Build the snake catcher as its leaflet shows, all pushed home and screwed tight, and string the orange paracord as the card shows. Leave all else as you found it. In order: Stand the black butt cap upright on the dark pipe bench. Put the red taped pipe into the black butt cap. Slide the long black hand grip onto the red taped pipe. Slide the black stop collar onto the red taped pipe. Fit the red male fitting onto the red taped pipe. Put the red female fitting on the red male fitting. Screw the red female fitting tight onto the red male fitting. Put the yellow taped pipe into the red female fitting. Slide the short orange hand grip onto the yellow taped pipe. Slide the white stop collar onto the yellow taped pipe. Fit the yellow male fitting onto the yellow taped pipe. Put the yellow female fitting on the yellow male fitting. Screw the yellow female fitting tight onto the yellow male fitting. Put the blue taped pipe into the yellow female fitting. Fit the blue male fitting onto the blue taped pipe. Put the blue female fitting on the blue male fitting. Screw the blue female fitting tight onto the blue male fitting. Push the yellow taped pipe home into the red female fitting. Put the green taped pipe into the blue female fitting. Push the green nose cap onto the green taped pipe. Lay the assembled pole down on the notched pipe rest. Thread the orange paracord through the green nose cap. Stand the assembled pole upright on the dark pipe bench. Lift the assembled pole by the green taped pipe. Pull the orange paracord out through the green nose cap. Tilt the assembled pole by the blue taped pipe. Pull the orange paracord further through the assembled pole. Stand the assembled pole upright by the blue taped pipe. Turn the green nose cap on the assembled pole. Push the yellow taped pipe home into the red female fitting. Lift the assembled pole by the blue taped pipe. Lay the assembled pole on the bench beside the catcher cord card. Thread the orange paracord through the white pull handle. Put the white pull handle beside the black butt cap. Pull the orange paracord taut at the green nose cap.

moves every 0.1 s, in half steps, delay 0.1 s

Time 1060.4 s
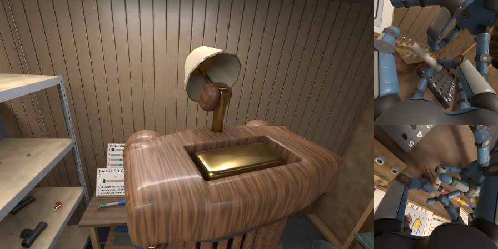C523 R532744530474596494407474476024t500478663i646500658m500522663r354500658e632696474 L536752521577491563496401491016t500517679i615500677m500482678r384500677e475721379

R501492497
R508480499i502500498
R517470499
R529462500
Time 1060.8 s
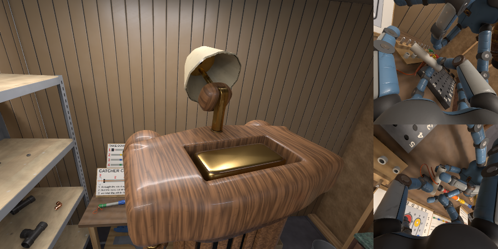C523 R533742530474596494406474476024t500478663i644500659m500522663r354500658e633695474 L536752521577491563496401491016t500517679i615500677m500482678r384500677e475721379

R545462502500502500500
R565474504
R579486506499504503500 L499498498499502503500
R586492506 L499498498496504511500
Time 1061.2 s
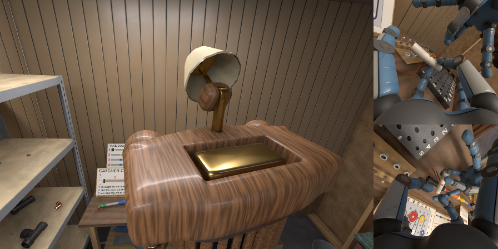C523 R545735532474596494406473478024t500478663i644500659m500522663r354500658e639693471 L536752521577491563496401491016t500517679i615500677m500482678r384500677e475721379

R588492507498504501500 L498498496493506518500
R587492507498504501500e546482466 L498500496488508527500
R587492507499504503500e545482464 L497502499483510536500
R588492507499504503500 L497500499483510540500
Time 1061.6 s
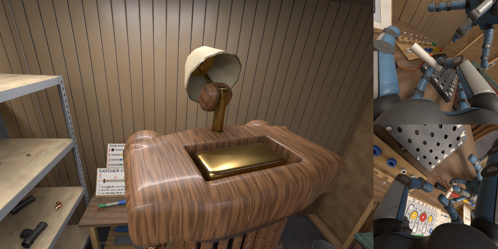C523 R567734534471596495406471481024t500478663i644500659m500522663r354500658e652689459 L536753521581513557516401499016t500517679i615500677m500482678r384500677e475721378

R587492507498504501500 L496500500482510543500
R581492505500504500500 L499502498480512544500
R570494504500504500500 L499502498480512544500
R552494503 L498502501482512543500
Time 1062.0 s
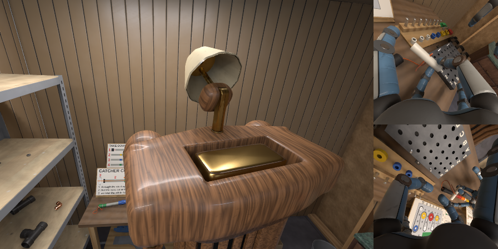C523 R584732535470595495406469484024t500478663i644500659m500522663r354500658e658687452 L536754520577542548544410508016t500517679i615500677m500482678r384500677e473722381

R531496501 L498502501482512543500t500491496m500510495
R513498501500502500500 L500504500480512544500
L502504499480514544500
L502508499482514543500
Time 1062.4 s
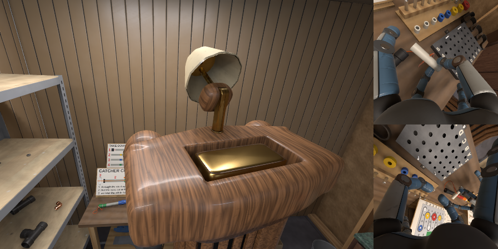C523 R590732536469595495406469485024t500478663i644500659m500522663r354500658e660686449 L535757520562571534571431514016t500517679i615500677m500481678r384500677e471721393

L503512497482512543500
L505516496480512544500
L505516498481512546500
L506518499482512543500e502468598
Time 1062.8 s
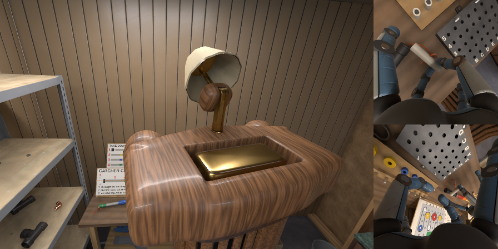C523 R590732536469595495406469485024t500478663i644500659m500522663r354500658e660686449 L535761520537591518591460514016t500517679i615500677m500481679r384500677e470718410

L506518499481512541500
R498498496 L504520498483512540500
L507522497486510533500
L510524498492506521500
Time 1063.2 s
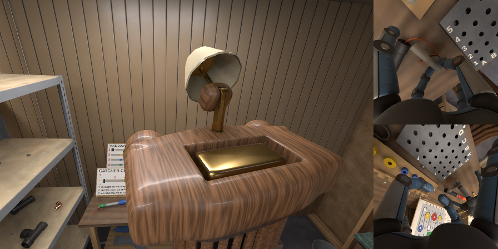C523 R590732536469595495406469485024t500478663i644500659m500522663r354500658e660686449 L536766520508600503599492509016t500517679i615500677m500481679r384500677e472711429

L510526498496504511500
L510526498498502505500
L510524498m500512494
L508522499
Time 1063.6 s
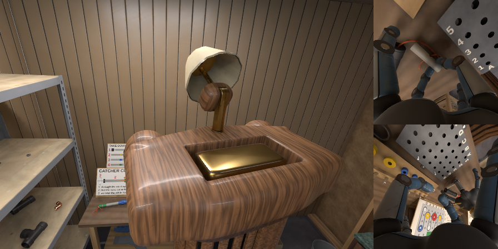C523 R590732536469595495406469485024t500478663i644500659m500522663r354500658e660686449 L538772520499600500600501507016t500517679i615500677m500481679r384500677e475707436

L505520498
L501514497
L498508496
hold
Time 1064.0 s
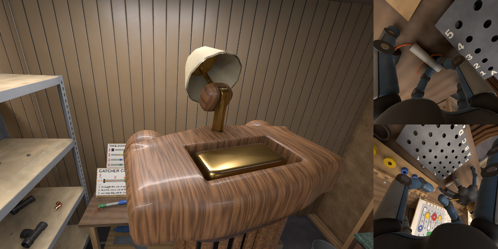C523 R590732536469595495406469485024t500478663i644500659m500522663r354500658e660686449 L539776520499600500600501507016t500517679i615500677m500481679r384500677e477707436

hold
L499498498
hold
Lt500493496i502500500m500511494r499500499
Lt500498497i512500495m500506496r489500494
Lt500505499i522500488m500498499r479500488
